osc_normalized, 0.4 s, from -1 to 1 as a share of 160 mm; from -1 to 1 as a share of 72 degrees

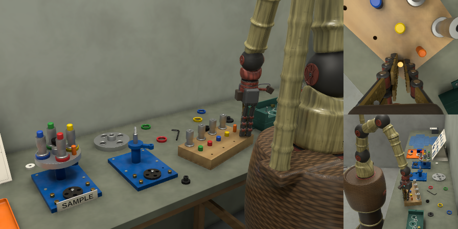R 439 -71 62, 0 1 -100, 95 -32 0, 10. Base. Camera -548 717 618, 84 -40 -37, -43 -90 1

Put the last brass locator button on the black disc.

[0.000, 0.000, 0.055, 0.000, 0.000, 0.000, 1.00, 0.000, 0.000, 0.000]
